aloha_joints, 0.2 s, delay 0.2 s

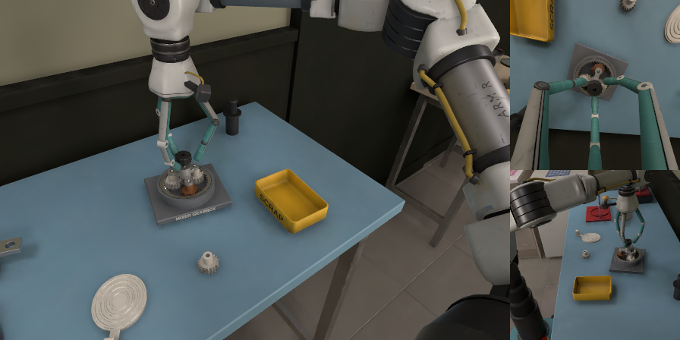R joints 124 19 -116 73 -58 86 151, 590 -25 103, 0 0 -100, 27 96 0, 38, tips 0 -26 200, 22 13 199, -22 13 199. Torso joints 330. Camera 56 133 521, 66 -40 -63, -49 -87 4
[2.163, 0.338, -2.032, 1.273, -1.017, 1.493, 2.641, 0.22, 0.000, -0.026, 0.200, 0.022, 0.013, 0.199, -0.022, 0.013, 0.199, 0.330]

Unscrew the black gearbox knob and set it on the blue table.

[2.172, 0.335, -2.051, 1.271, -0.998, 1.485, 2.834, 0.15, 0.000, -0.019, 0.200, 0.017, 0.010, 0.199, -0.016, 0.010, 0.199, 0.329]
